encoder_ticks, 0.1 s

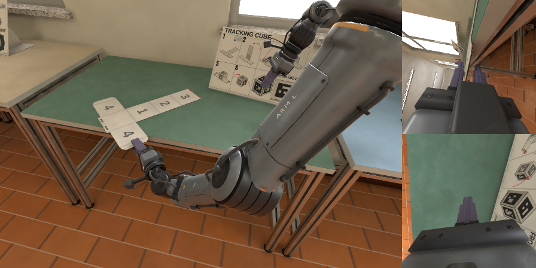R joints 55 23 -68 88 -68 -27 -108, 504 3 137, 17 37 -91, 91 -41 0, 0. L joints -2 29 -22 47 41 30 -34, 479 541 0, 97 24 0, 0 0 -100, 26. Torso joints 493. Base. Camera -107 560 535, 69 -32 -65, -39 -92 4
2676,2307,1269,3055,1269,1740,816,0,2021,2377,1800,2580,2519,2391,1656,26,493,0,0,2048

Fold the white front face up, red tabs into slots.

2676,2307,1269,3055,1269,1740,816,0,2022,2376,1800,2579,2519,2391,1656,0,493,0,0,2048
